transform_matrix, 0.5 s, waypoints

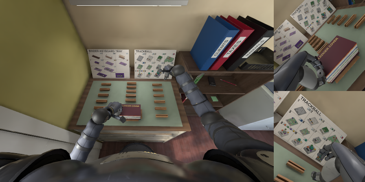R 672 -232 170, 17 0 -99, 99 -2 17, 48, tips 15 15 125, 21 78 125, 4 78 125, -13 79 122, -28 81 109. L 372 126 107, 0 0 -100, -96 27 0, 20, tips 17 -26 125, 24 -61 125, 7 -62 125, -10 -41 61, -22 -40 56. Base. Head 0 54. Camera 122 -1 716, 58 0 -81, 0 -100 0
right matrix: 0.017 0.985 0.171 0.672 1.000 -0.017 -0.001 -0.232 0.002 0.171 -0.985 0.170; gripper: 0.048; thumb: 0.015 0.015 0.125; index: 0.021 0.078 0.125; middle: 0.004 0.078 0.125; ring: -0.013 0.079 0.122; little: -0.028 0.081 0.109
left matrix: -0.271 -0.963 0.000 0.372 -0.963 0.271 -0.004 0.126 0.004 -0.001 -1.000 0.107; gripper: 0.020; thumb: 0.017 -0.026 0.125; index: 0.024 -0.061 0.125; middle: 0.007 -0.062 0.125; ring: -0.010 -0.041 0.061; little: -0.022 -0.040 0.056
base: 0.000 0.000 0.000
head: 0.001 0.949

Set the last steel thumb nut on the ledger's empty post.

right matrix: 0.017 0.985 0.171 0.673 1.000 -0.017 -0.002 -0.232 0.001 0.171 -0.985 0.170; index: 0.021 0.079 0.125; middle: 0.003 0.078 0.125
left matrix: -0.271 -0.963 0.000 0.373 -0.963 0.271 -0.004 0.126 0.004 -0.001 -1.000 0.107; gripper: 0.043; thumb: 0.015 -0.016 0.124; index: 0.024 -0.078 0.125; middle: 0.007 -0.078 0.125; ring: -0.010 -0.041 0.063; little: -0.021 -0.038 0.059
